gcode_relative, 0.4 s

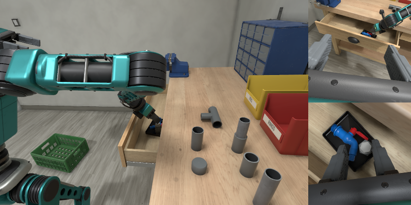R 366 -484 95, 41 -40 -82, -71 -71 0, 43. L 335 -10 452, 31 -88 -37, -95 -28 -12, 94. Camera -265 -601 536, 86 15 -48, 14 -99 -6

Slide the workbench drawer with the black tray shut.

T1 G91 G1 X-0.5 Y22.8 Z37.8
